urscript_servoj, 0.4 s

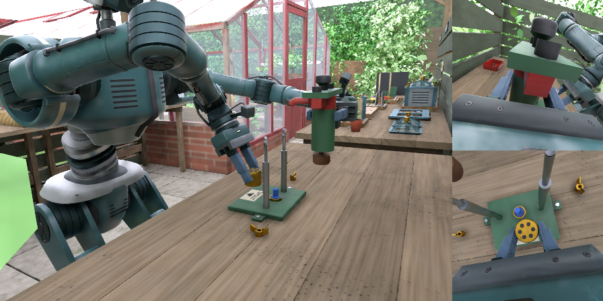R joints 103 -5 -110 110 -113 80 120, 378 80 872, 51 0 -86, 0 -100 0, 40. L joints 69 56 -76 76 -8 72 -97, 515 189 1005, -1 -100 1, -100 1 -1, 54. Torso joints 331. Base. Camera 711 -589 1118, -50 83 -24, 86 51 -4
servoj([1.8027, -0.0833, -1.9160, 1.9174, -1.9726, 1.3904, 2.0949]) # right
rq_move(161) # right
servoj([1.1979, 0.9735, -1.3205, 1.3193, -0.1451, 1.2584, -1.6981]) # left
rq_move(131) # left
set_torso([0.331])
set_base([0.000, 0.000, 0.0000])

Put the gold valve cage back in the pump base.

servoj([1.7710, -0.0962, -1.9244, 1.7480, -1.9752, 1.3303, 1.9587]) # right
rq_move(184) # right
servoj([1.1968, 0.9771, -1.3163, 1.3271, -0.1361, 1.2560, -1.6981]) # left
rq_move(154) # left
set_base([0.000, 0.000, -0.0004])
